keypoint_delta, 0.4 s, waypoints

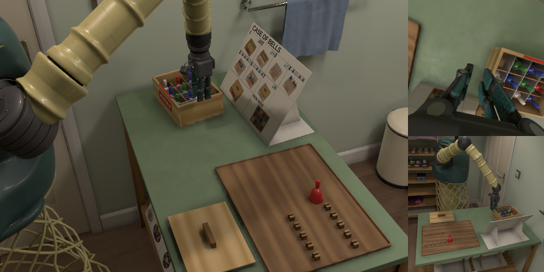R -47 965 1457, 0 100 1, -46 -1 89, 23. Base. Camera 1125, -2 62 78, 100 4 0

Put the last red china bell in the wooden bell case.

R571502425501500495496500503 B500500500
